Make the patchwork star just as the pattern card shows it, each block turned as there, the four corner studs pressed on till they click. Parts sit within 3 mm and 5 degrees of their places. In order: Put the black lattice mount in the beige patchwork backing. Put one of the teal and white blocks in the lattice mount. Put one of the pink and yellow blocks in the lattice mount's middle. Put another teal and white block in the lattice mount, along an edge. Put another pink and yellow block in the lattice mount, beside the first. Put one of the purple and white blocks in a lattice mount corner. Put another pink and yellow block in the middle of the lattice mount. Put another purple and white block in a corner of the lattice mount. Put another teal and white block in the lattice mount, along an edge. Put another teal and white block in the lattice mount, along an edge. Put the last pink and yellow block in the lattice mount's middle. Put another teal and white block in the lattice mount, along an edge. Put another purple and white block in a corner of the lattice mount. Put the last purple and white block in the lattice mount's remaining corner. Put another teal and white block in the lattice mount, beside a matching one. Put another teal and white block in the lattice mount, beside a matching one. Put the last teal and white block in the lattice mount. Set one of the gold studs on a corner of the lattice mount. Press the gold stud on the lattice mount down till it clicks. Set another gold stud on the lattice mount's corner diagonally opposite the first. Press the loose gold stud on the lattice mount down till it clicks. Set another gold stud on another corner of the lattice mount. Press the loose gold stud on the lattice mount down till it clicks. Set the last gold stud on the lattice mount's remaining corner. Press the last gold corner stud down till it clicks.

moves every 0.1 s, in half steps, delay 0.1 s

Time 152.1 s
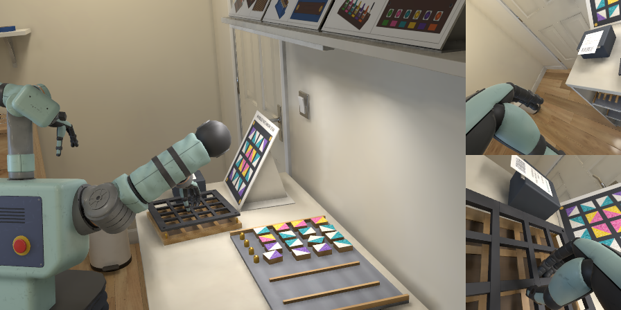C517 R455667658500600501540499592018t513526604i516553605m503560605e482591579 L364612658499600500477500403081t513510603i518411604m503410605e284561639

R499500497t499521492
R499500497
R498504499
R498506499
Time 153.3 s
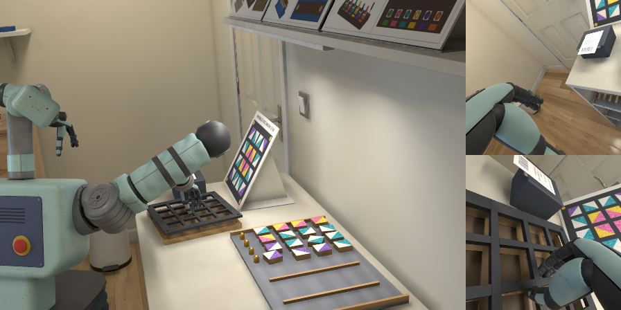C517 R455670658500600502539498592018t512526604i516553605m503560605e482591579 L364612657499600500477500403081t513510603i518411604m503410605e284561639

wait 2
R497494497
R497490497
R497488497500504500500
R496490499500508500500
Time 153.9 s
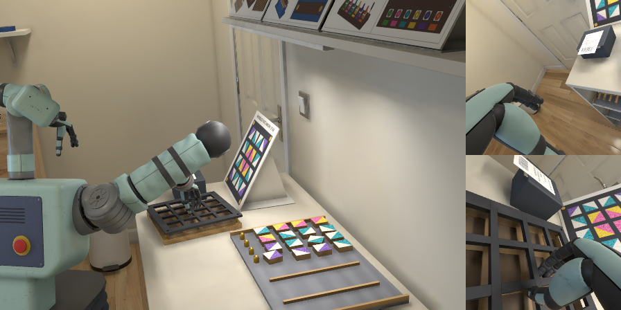C517 R455669658500600502540498592018t512526604i516553605m503560605e482591579 L364612658499600500477500403081t513510603i518411604m503410605e284561639

R496494499
hold
hold
hold
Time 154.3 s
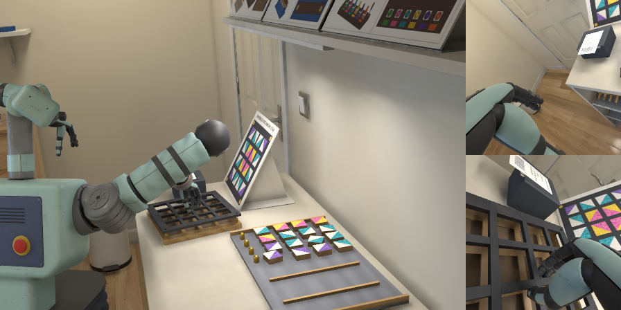C517 R455669658500600501543499591018t512526604i516553605m503560605e481591580 L364612657499600500477500403081t513510603i518411604m503410605e284561639

R499500497
R498504499
R496506499
R497506497
R499506497
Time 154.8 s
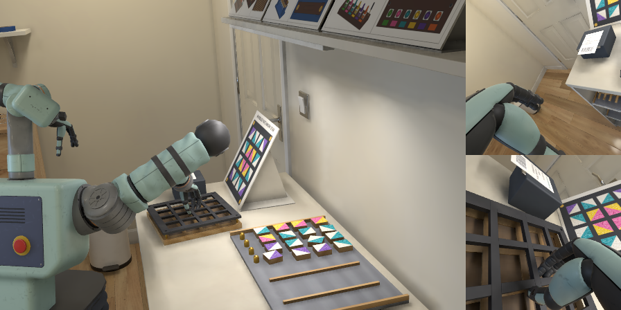C517 R455670658500600501542499591018t512526604i516553605m503560605e481591581 L364612657499600500477500403081t513510603i518411604m503410605e284561639

R498506499
R498506499
R499506497
R497502497
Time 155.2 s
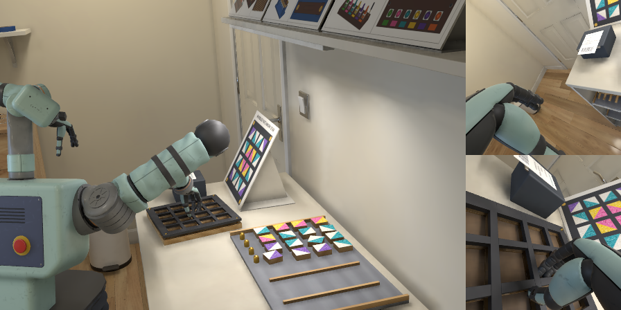C517 R455673658500600501543499591018t512526604i516553605m503560605e481591582 L364612657499600500477500403081t513510603i518411604m503410605e284561639

R496498499
hold
hold
Rt500512496i501492498m500495499
Rt500502500i500499500m500499500
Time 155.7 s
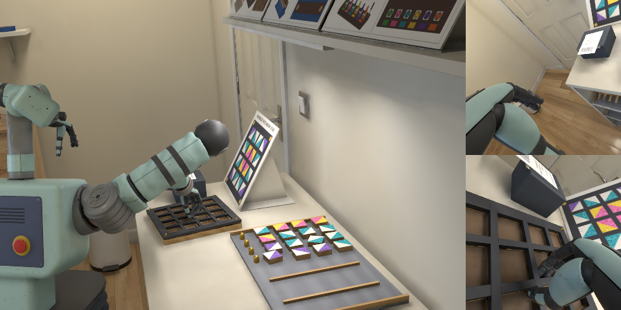C517 R455673658500600502543498590018t512526604i516553605m503560605e481591582 L364612657499600500477500403081t513510603i518411604m503410605e284561639

Rt500499500i500501500m500501500
Rt500499500i500502500m500502500
R499500497t500499500i500502500m500503500
Rt500498500i500502500m500503501
Rt500491500i500508500m500509501
